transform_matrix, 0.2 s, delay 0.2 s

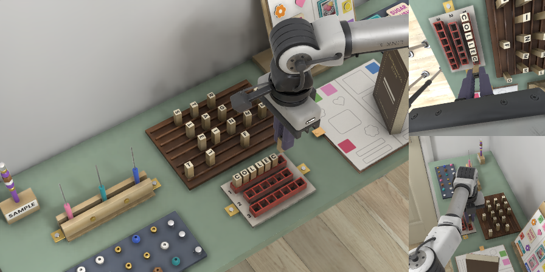R 698 4 831, 0 0 -100, 99 -17 0, 11. Camera 247 573 1769, 46 -40 -79, -67 -74 -2
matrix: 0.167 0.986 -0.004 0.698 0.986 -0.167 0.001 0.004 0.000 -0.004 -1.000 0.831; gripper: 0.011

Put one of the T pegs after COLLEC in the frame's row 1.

matrix: 0.158 0.987 -0.003 0.697 0.987 -0.158 0.001 0.005 0.001 -0.004 -1.000 0.813; gripper: 0.007
